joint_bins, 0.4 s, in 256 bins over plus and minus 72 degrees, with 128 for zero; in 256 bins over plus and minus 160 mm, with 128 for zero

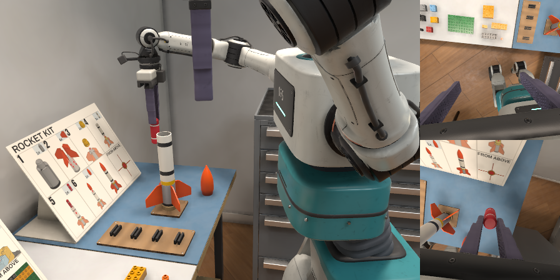R joints 100 65 -86 85 -87 103 29, 479 -431 229, 1 0 -100, -16 -99 0, 28. L joints 144 39 -90 99 -40 113 -109, 301 168 472, 0 0 -100, 0 -100 0, 128. Torso joints 347. Base. Camera 292 736 590, 0 -93 -35, -100 1 -3

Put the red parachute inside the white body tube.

140 120 130 141 139 138 152 32 128 128 128 128 128 128 128 255 128 128 128 128
